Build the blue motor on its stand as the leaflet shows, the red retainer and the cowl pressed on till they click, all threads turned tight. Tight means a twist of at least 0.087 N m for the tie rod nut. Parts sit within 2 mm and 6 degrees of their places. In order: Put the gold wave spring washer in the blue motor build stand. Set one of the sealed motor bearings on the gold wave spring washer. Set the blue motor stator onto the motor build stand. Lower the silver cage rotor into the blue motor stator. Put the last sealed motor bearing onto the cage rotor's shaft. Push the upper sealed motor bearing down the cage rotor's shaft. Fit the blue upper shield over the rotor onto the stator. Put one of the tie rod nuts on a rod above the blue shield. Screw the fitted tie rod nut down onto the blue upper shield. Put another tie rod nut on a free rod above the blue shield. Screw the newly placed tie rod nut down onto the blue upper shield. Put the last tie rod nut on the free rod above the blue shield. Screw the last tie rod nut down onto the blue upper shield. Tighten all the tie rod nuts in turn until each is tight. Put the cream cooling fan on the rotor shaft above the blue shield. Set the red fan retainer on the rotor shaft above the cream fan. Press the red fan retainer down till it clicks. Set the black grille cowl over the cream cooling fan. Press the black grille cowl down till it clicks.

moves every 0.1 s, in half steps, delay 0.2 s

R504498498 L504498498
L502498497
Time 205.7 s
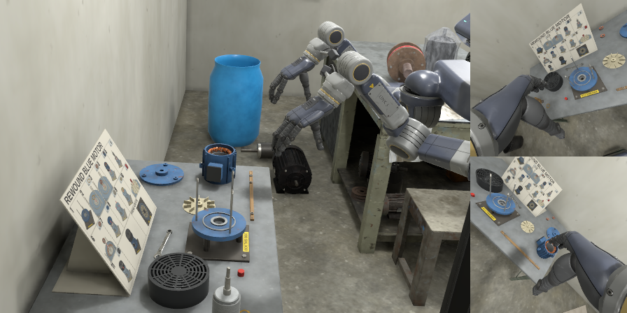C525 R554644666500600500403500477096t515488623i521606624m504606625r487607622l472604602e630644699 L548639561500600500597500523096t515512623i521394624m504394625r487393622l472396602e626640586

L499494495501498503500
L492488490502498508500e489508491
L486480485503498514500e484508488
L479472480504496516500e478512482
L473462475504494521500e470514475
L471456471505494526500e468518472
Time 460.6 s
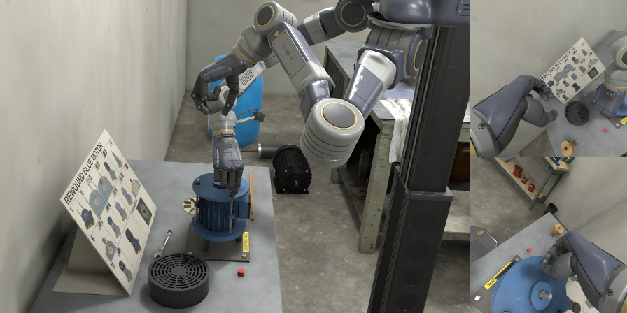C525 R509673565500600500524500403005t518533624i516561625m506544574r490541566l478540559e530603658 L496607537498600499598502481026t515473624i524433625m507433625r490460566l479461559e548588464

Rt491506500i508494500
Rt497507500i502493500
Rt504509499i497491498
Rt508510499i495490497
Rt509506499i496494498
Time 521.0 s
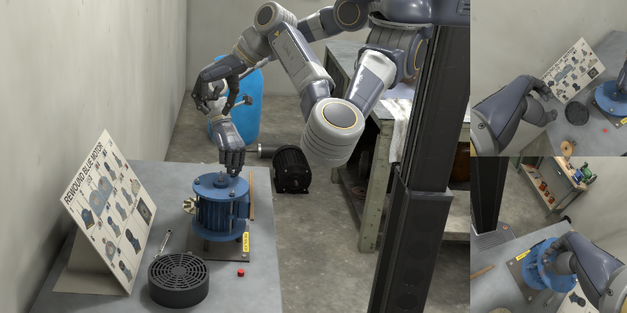C525 R509673593500600500549500413000t509540625i522555626m507545569r490543562l478541556e538600672 L497607537498600499598502481026t515473624i524433625m507433625r490460566l479461559e548588464

Rt508508497i497491496
Rt508509497i497491496
hold
Rt503499500i499500500
Rt501497500i499503500
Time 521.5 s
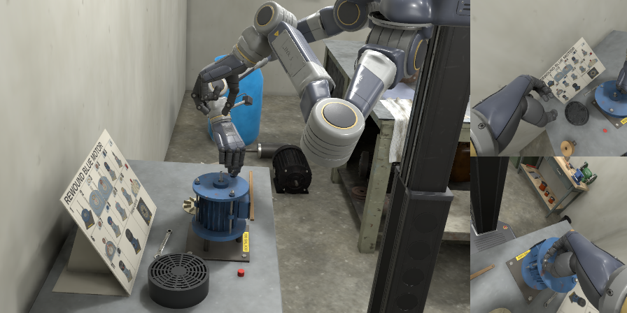C525 R509673593500600500549500413000t515538625i517558626m507545569r490543562l478541556e538600672 L496607537498600499598502481026t515473624i524433625m507433625r490460566l479461559e548588464

Rt501495500i500504500
Rt498496500i501503500
Rt494498500i506501500
Rt489503500i509498500
Rt489506500i510495500
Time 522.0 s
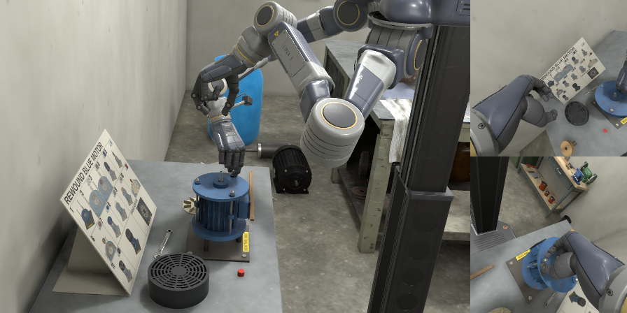C525 R509673593500600500549500413006t516533625i516562626m507545569r490543562l478541556e538600672 L496607537498600499598502481026t515473624i524433625m507433625r490460566l479461559e548588464

Rt494507499i506494499
Rt501508499i500492499
Rt507509499i496490498
Rt509509499i495490498
Rt508504500i496494498
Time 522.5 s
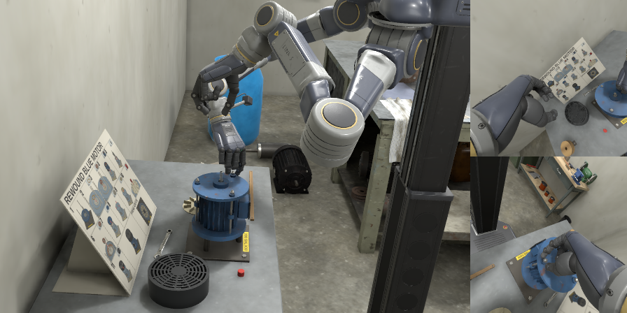C525 R509673593500600500549500413000t506541624i526554625m507545569r490543562l478541556e538600672 L496607537498600499598502481026t515473624i524433625m507433625r490460566l479461559e548588464

Rt508504499
Ri497494497
Rt509506498i497494497
Rt508507497i496493496
Rt509508497
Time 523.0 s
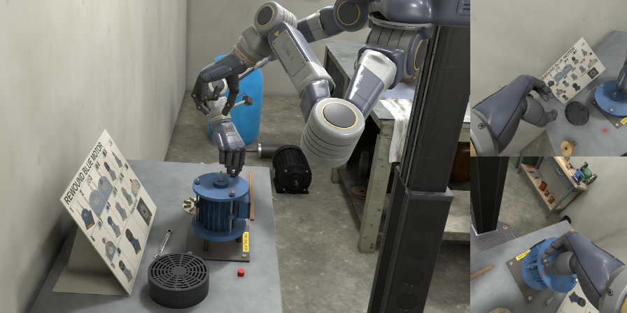C525 R509673593500600500549500413000t509540625i522555626m507545569r490543562l478541556e538600672 L497607537498600499598502481026t515473624i524433625m507433625r490460566l479461559e548588464

Ri497491497
hold
Rt506510497
Rt503498499i499501499
Rt502495499i499504499
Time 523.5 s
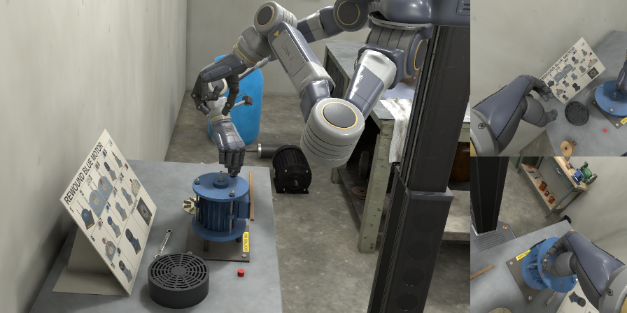C525 R509673593500600500549500413000t515538625i517558626m507545569r490543562l478541556e538600672 L496607537498600499598502481026t515473624i524433625m507433625r490460566l479461559e548588464

Rt500495499
Rt495497500i503502500
Rt490501500i508499500
Rt488505500i510496500
Rt492506500i508494500
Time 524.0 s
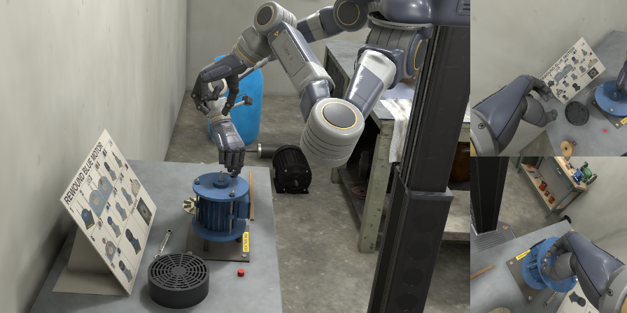C525 R509673593500600500549500413005t514533624i517561625m507545569r490543562l478541556e538600672 L496607537498600499598502481026t515473624i524433625m507433625r490460566l479461559e548588464

Rt499507500i503493499
Rt505509499i497491498
Rt509510499i495490497
Rt509505500i496494499
hold
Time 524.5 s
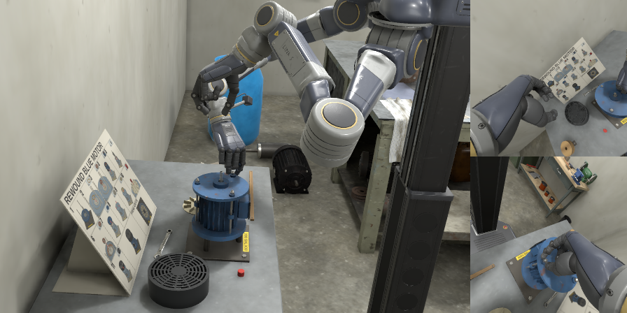C525 R509673593500600500549500413000t507542624i525554625m507545569r490543562l478541556e538600672 L496607537498600499598502481026t515473624i524433625m507433625r490460566l479461559e548588464

Rt508505499i497494498
Rt508506498i497494497
Rt508506497i496493496
Rt508507497i496492496
Rt508508497
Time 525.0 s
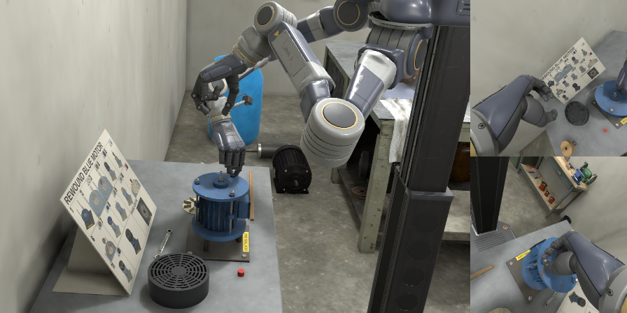C525 R509673593500600500549500413000t510540625i522556626m507545569r490543562l478541556e538600672 L496607537498600499598502481026t515473624i524433625m507433625r490460566l479461559e548588464

Rt508509497i498491497
hold
Rt503499500i498501500
Rt502496500i499503500
Rt501495500i499504500
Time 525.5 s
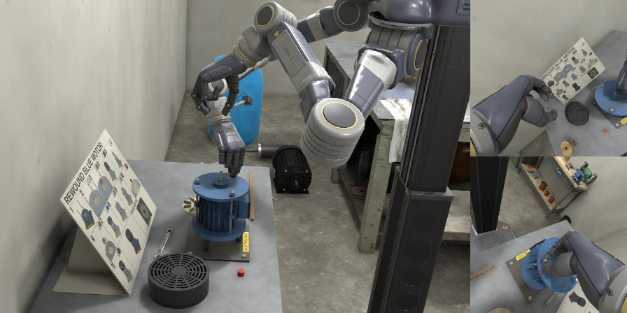C525 R509673593500600500549500413000t516538625i516558626m507545569r490543562l478541556e538600672 L496607537498600499598502481026t515473624i524433625m507433625r490460566l479461559e548588464

Rt498496500i502503500
Rt493499500i507500500
Rt488503500i510497500
Rt489506500i510495500
Rt495507499i504494499
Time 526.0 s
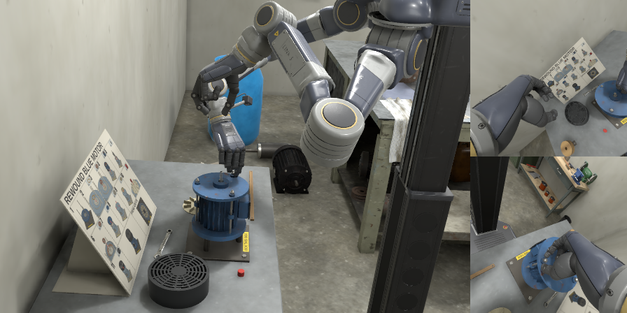C525 R509673593500600500549500413005t513533625i520561626m507545569r490543562l478541556e538600672 L496607537498600499598502481026t515473624i524433625m507433625r490460566l479461559e548588464

Rt503509499i499492498
Rt508510498i495490497
Rt509506499
hold
Rt508504499i497494498
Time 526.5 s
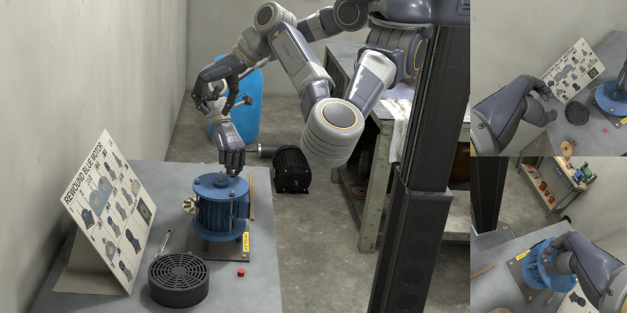C525 R509673593500600500549500413000t507542624i524554625m507545569r490543562l478541556e538600672 L496607537498600499598502481026t515473624i524433625m507433625r490460566l479461559e548588464

Rt508505499
Rt508506498i496494497
Rt508507498i496493497
Rt509507497i496492496
Rt508508497
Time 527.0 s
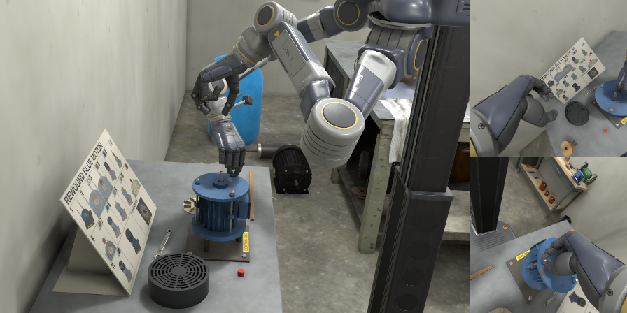C525 R509673593500600500549500413000t510540624i521556626m507545569r490543562l478541556e538600672 L496607537498600499598502481026t515473624i524433625m507433625r490460566l479461559e548588464

hold
Rt503499500i498500500
Rt503497500i499502500
Rt502495500i499504500
Rt500496500
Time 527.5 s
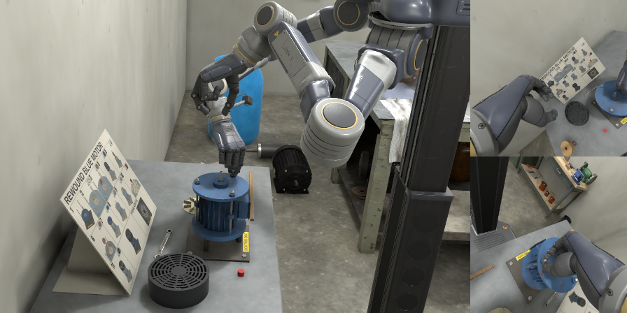C525 R509673593500600500549500413000t515537625i516558626m507545569r490543562l478541556e538600672 L496607537498600499598502481026t515473624i524433625m507433625r490460566l479461559e548588464

Rt494498500i504502500
Rt490502500i509498500
Rt488505500i511495500
Rt492507500i507494500
Rt500508499i501493499
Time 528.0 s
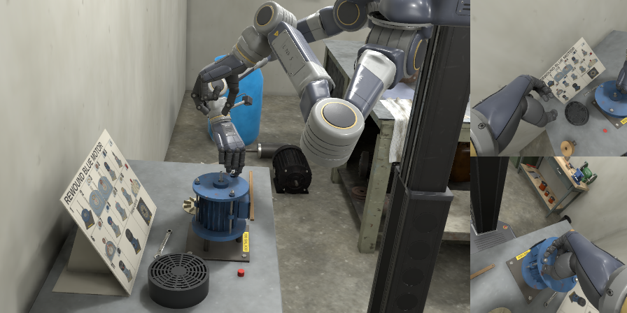C525 R509673593500600500549500413004t510534625i522561626m507545569r490543562l478541556e538600672 L496607537498600499598502481026t515473624i524433625m507433625r490460566l479461559e548588464

Rt506509499i496491498
Rt509509498i495490497
Rt508504499i496494498
R502500501t508504499
Ri497495498
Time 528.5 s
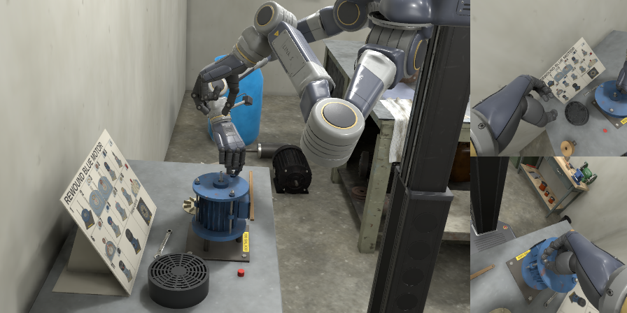C525 R509673593500600500549500413000t507542624i524553625m507545569r490543562l478541556e538600672 L496607537498600499598502481026t515473624i524433625m507433625r490460566l479461559e548588464

Rt508506498i497494497
Rt509506498i497493497
Rt509507497i497492496
Ri497491496
Rt508509497
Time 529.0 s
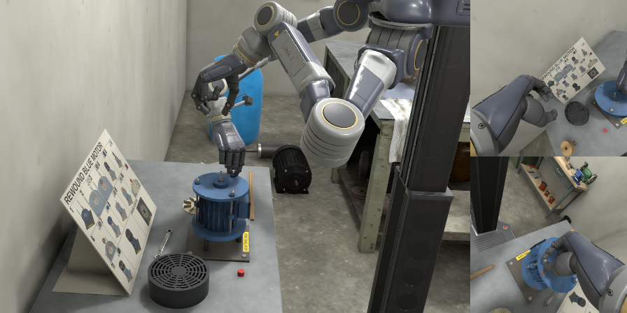C525 R509673593500600500549500413000t511539624i520557626m507545569r490543562l478541556e538600672 L496607537498600499598502481026t515473624i524433625m507433625r490460566l479461559e548588464

Ri499490497
Rt503498500i499501500
Rt501495500i499504500
Ri500504500
Rt496497500i503503500
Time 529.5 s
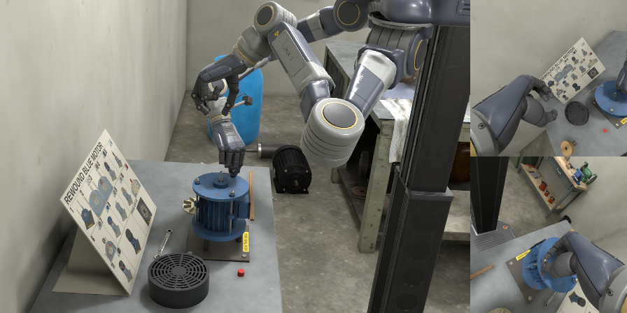C525 R509673593500600500549500413000t517537625i516559626m507545569r490543562l478541556e538600672 L496607537498600499598502481026t515473624i524433625m507433625r490460566l479461559e548588464

Rt491500500i507500500
Rt488504500i510496500
Rt490506500i509495500
Rt497507499i504493499
Rt504509499i498492498
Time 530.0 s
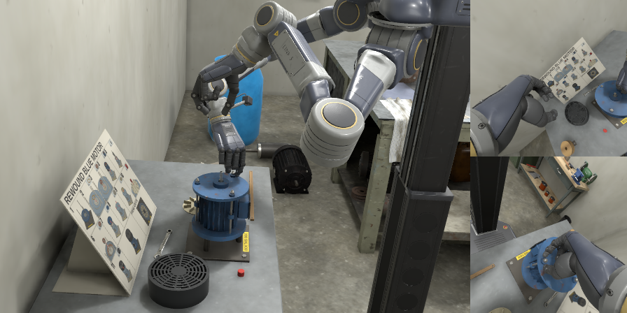C525 R509673593500600500549500413003t507535625i524560626m507545569r490543562l478541556e538601672 L496607537498600499598502481026t515473624i524433625m507433625r490460566l479461559e548588464

Rt509510498i495490497
Rt509506499i495493498
Ri497495498
Rt508504499i497495498
Rt508505499
